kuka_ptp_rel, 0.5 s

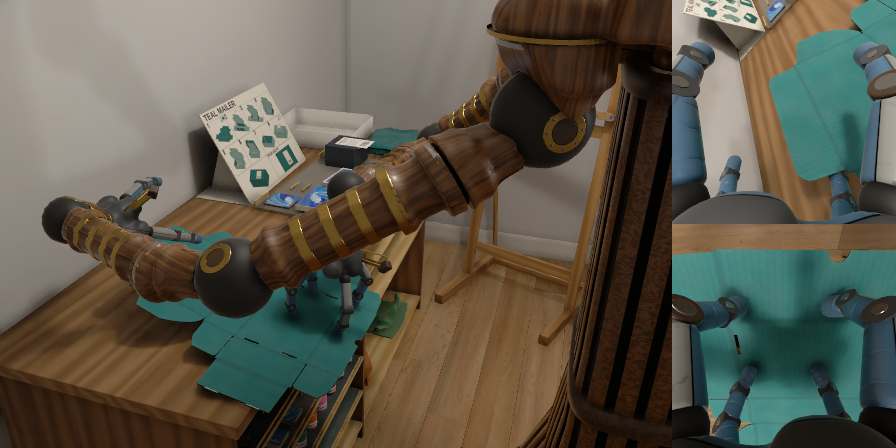R joints 44 52 -108 122 38 -95 35, 498 -47 18, 18 1 -98, 69 71 13, 120, tips 0 -70 179, 70 0 179, 0 70 179, -70 0 179. L joints 31 60 -71 58 112 -65 14, 865 49 178, 10 -86 -50, -99 -11 -1, 195, tips 0 110 179, 110 0 179, 0 -110 179, -110 0 179. Torso joints 346. Base. Camera 41 1087 803, 32 -84 -43, -94 -35 0

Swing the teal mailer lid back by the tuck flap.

R: PTP_REL {A1 -2.23, A2 -0.27, A3 5.52, A4 -5.28, A5 10.27, A6 -1.88, A7 -4.05}
R: GRIP(119.4)
R: SET_index({index_x -1.3, index_y -0.2, index_z 0.2})
L: PTP_REL {A1 6.80, A2 2.73, A3 -1.62, A4 15.26, A5 0.43, A6 -3.28, A7 8.82}
L: SET_ring({ring_x 1.1, ring_y -0.3, ring_z 0.2})
